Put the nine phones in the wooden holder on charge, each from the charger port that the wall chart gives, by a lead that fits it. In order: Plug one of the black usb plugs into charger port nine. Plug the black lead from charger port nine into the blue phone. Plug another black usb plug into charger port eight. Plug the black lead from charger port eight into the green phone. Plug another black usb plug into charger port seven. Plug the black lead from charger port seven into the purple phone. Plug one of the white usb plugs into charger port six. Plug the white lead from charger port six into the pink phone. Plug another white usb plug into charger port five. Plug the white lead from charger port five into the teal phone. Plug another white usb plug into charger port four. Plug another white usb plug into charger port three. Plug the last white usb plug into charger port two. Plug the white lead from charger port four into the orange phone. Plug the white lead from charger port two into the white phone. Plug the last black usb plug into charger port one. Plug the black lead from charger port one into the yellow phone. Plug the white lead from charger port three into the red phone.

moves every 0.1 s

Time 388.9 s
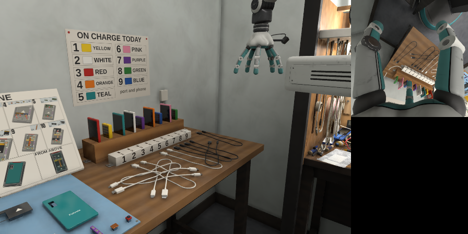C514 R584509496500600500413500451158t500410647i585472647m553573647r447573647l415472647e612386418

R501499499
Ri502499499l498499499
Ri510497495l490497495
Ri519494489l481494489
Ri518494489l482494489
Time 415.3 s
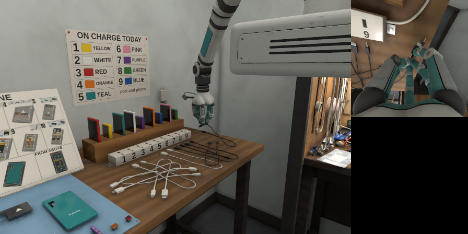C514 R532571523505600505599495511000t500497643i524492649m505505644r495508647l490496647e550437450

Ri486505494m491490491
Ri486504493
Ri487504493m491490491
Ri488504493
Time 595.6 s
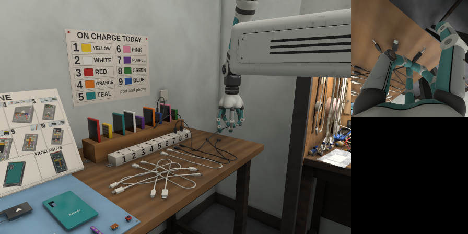C514 R558571497500600500547500412009t500495633i583473646m505507634r486519648l459487654e564420446

Ri496501500r504495500l511504499
Rr504494500l510503499
Rl510503498
Rr504494499l511503498
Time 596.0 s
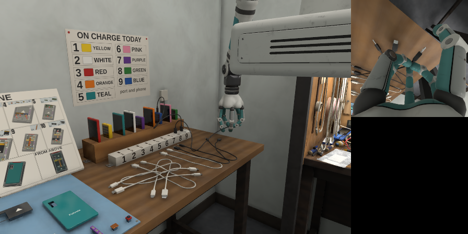C514 R558571497500600500547500412005t500494634i579474646m505507634r491513648l472491653e564420446

Rr504495498l511503498
Rl510503498
Rl511504497
Rl511504496
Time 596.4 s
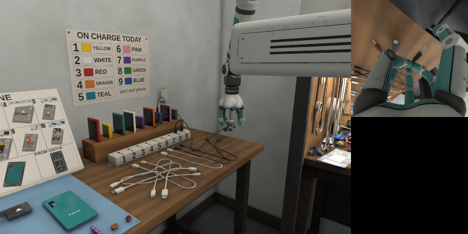C514 R558571497500600500547500412000t500496632i579474646m505507634r494509647l483494650e564420446

Rl509503496
hold
Rr500499500
hold
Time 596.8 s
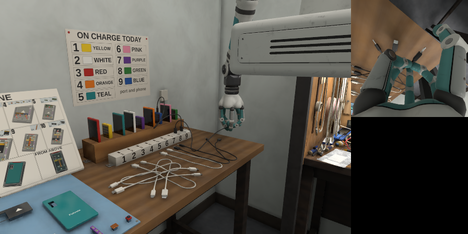C514 R558571497500600500547500412000t500496632i579474646m505507634r494510647l490496648e564420446

Rt500505498i493502501m506508505
Rt500503504i485505503m507509506
Rt500502504i485505503m508510507
Rt500498506i492503503m503503504
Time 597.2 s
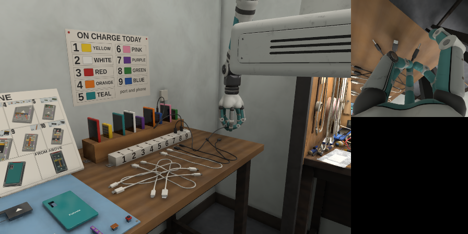C514 R558571497500600500547500412004t500499635i568478648m510515639r494510647l491496647e564420446

Rt500494507i494502503m496495500
Rt500492508i494502503m496495500
Rt500490509i491503502m496495500
Rt500496503i490503502m496495500
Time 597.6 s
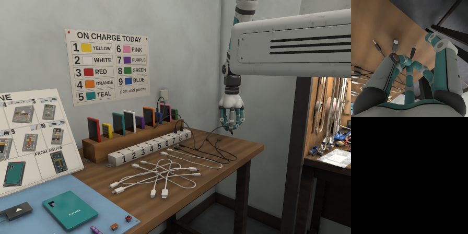C514 R558571497500600500547500412005t500494641i561480652m508511641r493510648l488495649e564420446

Rt500499500i489504501m496495500
Rt500499500i490503501m496495500
Rt500494505i489503501
Ri490503501m499498501
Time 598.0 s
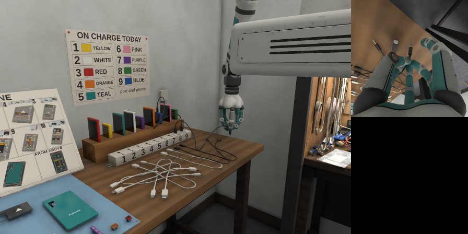C514 R558571497500600500547500412002t500494641i551484653m506507642r493510648l488495648e564420446

Ri490503500m500500502
Ri489504499m500501503
Ri488504499m501502503
Ri489504499m501503503
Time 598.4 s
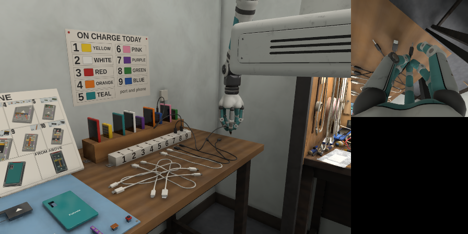C514 R558571497500600500547500412005t500490646i537488653m506507644r493510648l488495648e564420446

Ri497501499
Ri486505496
Ri490503498
hold
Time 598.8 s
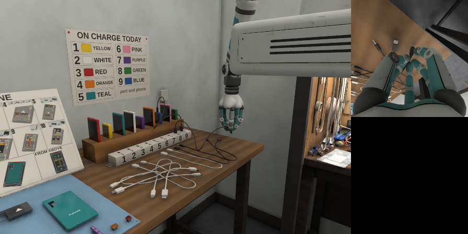C514 R558571497500600500547500412007t500489646i525492650m507509646r493510648l488495648e564420446

Ri492503499
Ri491503498
Ri490503497
Ri491503497
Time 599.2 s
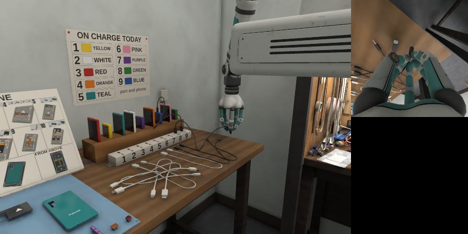C514 R558571497500600500547500412007t500489646i516495649m507509646r493510648l488495648e564420446

hold
hold
hold
hold
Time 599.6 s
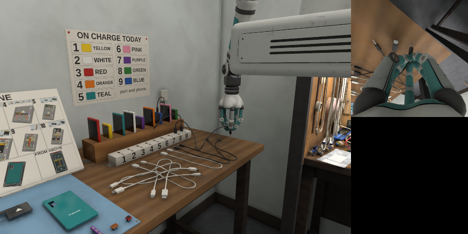C514 R558571497500600500547500412007t500489646i512496648m507509646r493510648l488495648e564420446

Rt500513494i488504493m492489492r507490493l510504494
Rt500519488i487504492r508489492l513505492
Ri487504492m492489492r508489492
Ri487504492m493489491r508489491l513504492
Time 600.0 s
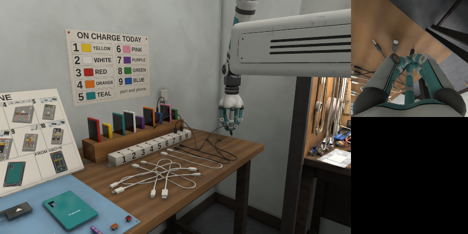C514 R558571497500600500547500412002t500493645i510498647m505508645r494509647l490497647e564420446

Rt500515490
hold
hold
hold
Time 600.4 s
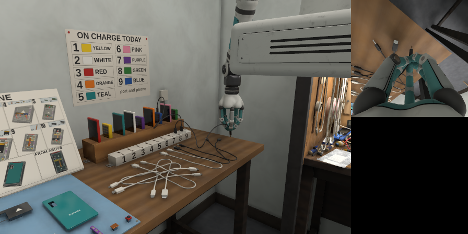C514 R558571497500600500547500412002t500494644i510498647m505508645r494509646l490499647e564420446

hold
hold
hold
hold
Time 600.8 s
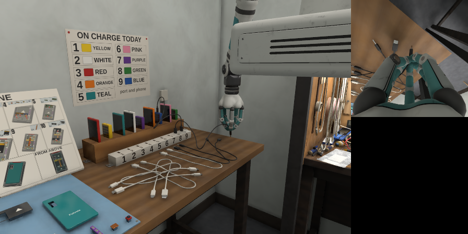C514 R558571497500600500547500412002t500494644i510498647m505508645r494509646l490499647e564420446

Ri490502494r506491495l507501496
Ri506497500r508488492l514503492
hold
Ri506497500r508489492
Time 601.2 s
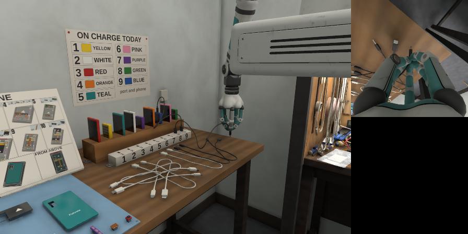C514 R558571497500600500547500412001t500494644i515495647m505506644r494509646l491499647e564420446

Ri506497500
Ri506498500m492490491
Ri506498500
Ri506498499m492490491
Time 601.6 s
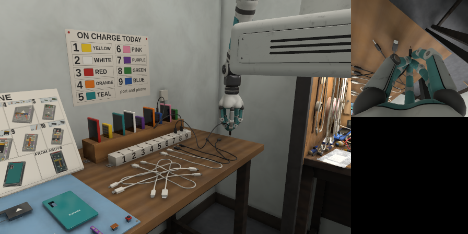C514 R558571497500600500547500412000t500494644i521493646m505505643r494509646l491499647e564420446

Ri506498499m492490491
Ri506498499m492490491
Ri508497500m492490491
Ri509497501r507488492
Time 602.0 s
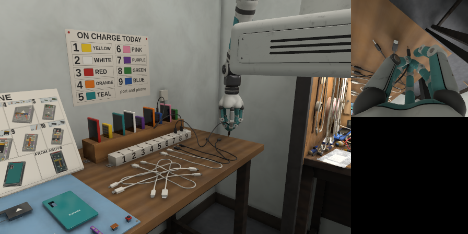C514 R558571497500600500547500412000t500494645i529491645m505505642r496509646l491499647e564420446

Ri510497501r507488492
Ri510497501
Ri510497501
Ri510497500
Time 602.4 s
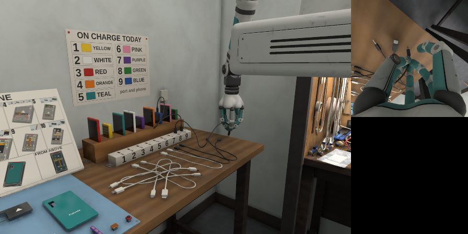C514 R558571497500600500547500412000t500494645i540487647m505505642r496509646l491499647e564420446

R500498500i510497500
R497486505
R493470512500499500500
R491463516501490499500
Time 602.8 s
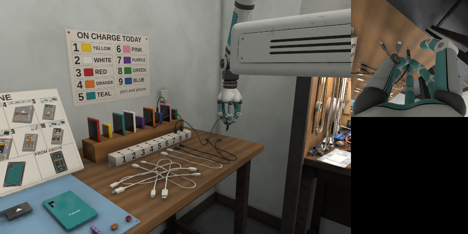C514 R557565500500600500547500412000t500494645i547485647m505505642r496509646l491499647e564417445

R491466514501479499500
R491470513501472499500
R491472512501470498500
R489474513501470498500
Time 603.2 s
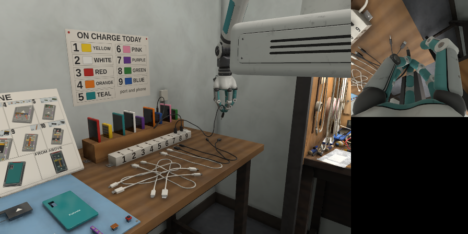C514 R552551507502600502579500439000t500494645i548485647m505505642r495509646l491499647e562411441

R485476513501471498500
R481480513500471498500
R479484513500471498500
R477488513500470497500
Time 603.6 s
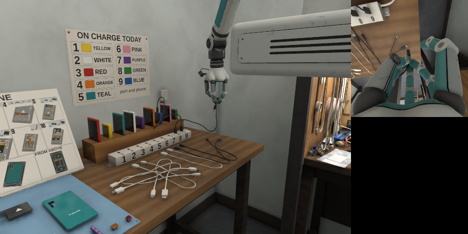C514 R544543513504600504598497479000t500494645i548485647m505505642r495509646l491499647e558409439

R476489513500470497500
R475490512500471497500
R475491512500471497500
R474492512499471497500
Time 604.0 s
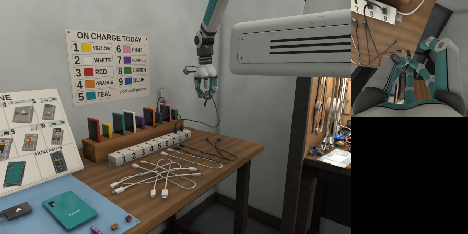C514 R533539519507600506597492523000t500494645i548485647m505505642r495509646l491499647e552412439

R475491513499471497500
R474491513500471497500
R474491512500470497500
R474491512500470496500
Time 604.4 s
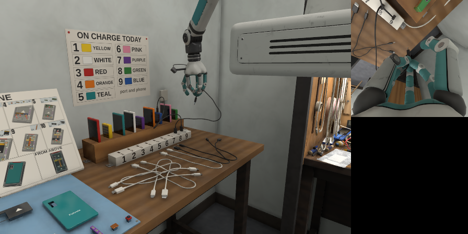C514 R522536525509599508577488562000t500494645i548485647m505505642r495509646l491499647e547416440

R474491513500471496500
R473492513500471496500
R473494513500471496500
R466496516501478497500
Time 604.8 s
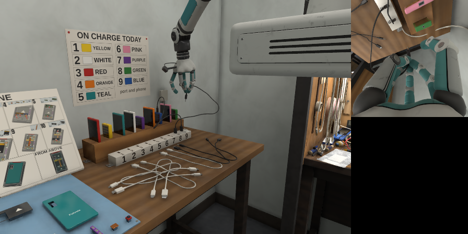C514 R510533532511599512544484588000t500494645i548485647m505505642r495509646l491499647e541423441

R458500520502489499500
R463510516501496500500
R478521509499500500500
R492520503
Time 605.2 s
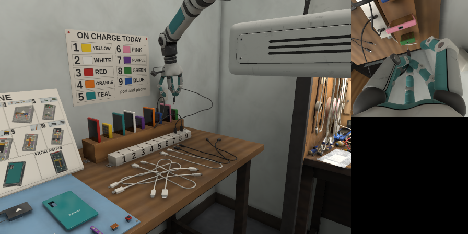C514 R497539538511599512539484591000t500494645i548485647m505505642r495509646l491499647e534440444

R499509500500501500500
hold
hold
hold
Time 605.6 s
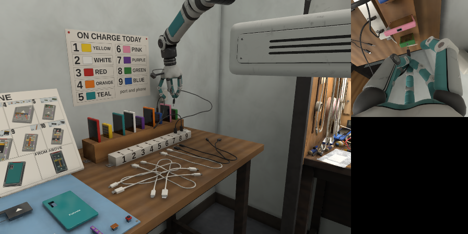C514 R497540538511599512539484590000t500494645i548485647m505505642r495509646l491499647e534443445

hold
hold
R501499499
hold
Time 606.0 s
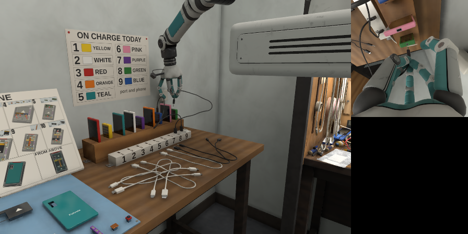C514 R497540538511599512540484590000t500494645i548485647m505505642r495509646l491499647e534443445

hold
hold
hold
hold
hold
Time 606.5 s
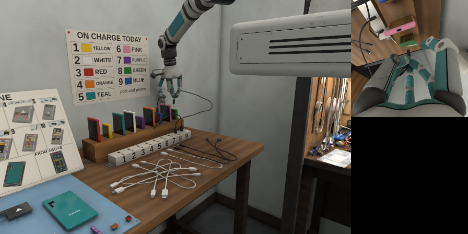C514 R497540538511599512540484590000t500494645i548485647m505505642r495509646l491499647e534443445

hold
R498501496501500499500
R496503494502500498500
R497502495502500498500
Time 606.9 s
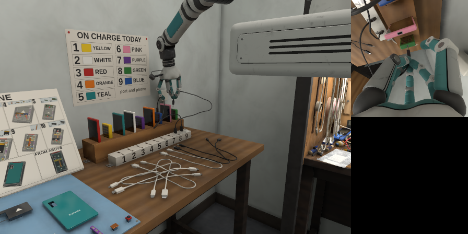C514 R496541537513598514539482590000t500494645i548485647m505505642r495509646l491499647e533443444

hold
R501499499
hold
hold
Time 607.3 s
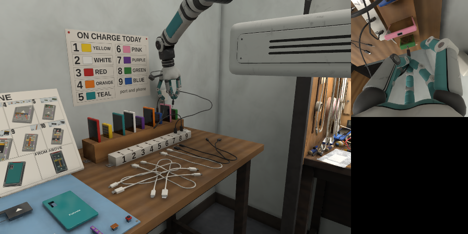C514 R496541537514598515539481590000t500494645i548485647m505505642r495509646l491499647e532443444

hold
hold
hold
hold
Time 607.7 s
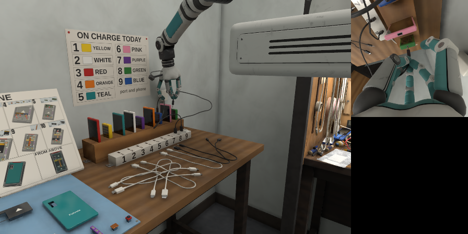C514 R496541537513598515539481590000t500494645i548485647m505505642r495509646l491499647e532443444

R500500498
hold
R501501499
R503502500
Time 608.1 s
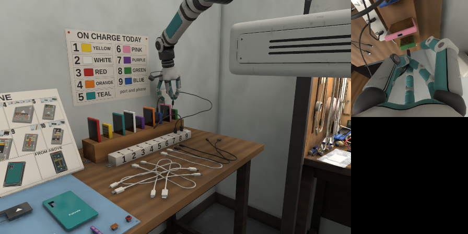C514 R496542537514598515539481590000t500494645i548485647m505505642r495509646l491499647e532443444

R503503501
R503502501
R503502500
R502502500
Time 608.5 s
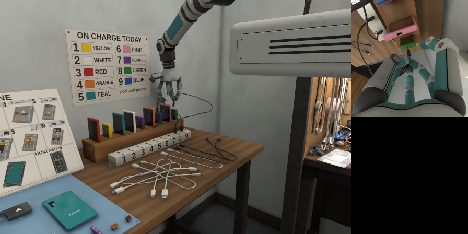C514 R497544538513598515539481590000t500494645i548485647m505505642r495509646l491499647e533444444

R500503498
R498503496
R497504494
R497506494r507488492
